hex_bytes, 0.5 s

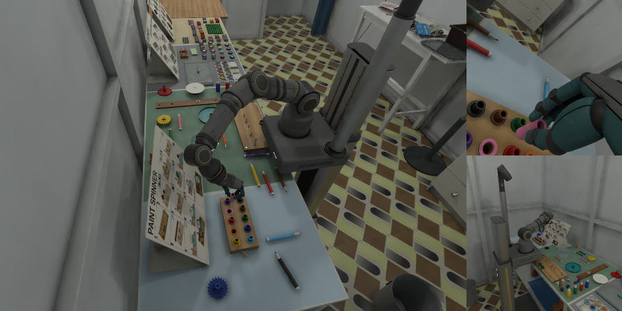R 33 712 464, 0 100 -1, 99 0 -16, 8, tips 12 28 105, 20 48 105, 5 50 105. Base. Camera 858, 4 74 67, 100 -5 0

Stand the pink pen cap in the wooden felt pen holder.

80C7B7A127C480E800FFF800800800800800800800800800800800800
